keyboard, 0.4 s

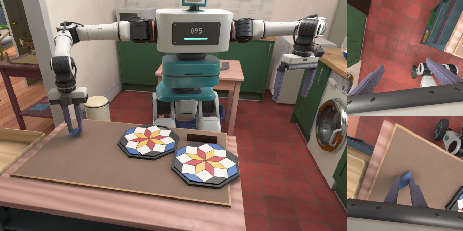R -387 502 814, 0 100 0, 99 0 14, 28. L 475 378 881, 0 100 0, -96 0 -29, 128. Base. Camera 545, 1 48 88, 100 -1 0

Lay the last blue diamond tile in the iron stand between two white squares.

R> d61 r13 w8 q13 j1 x5
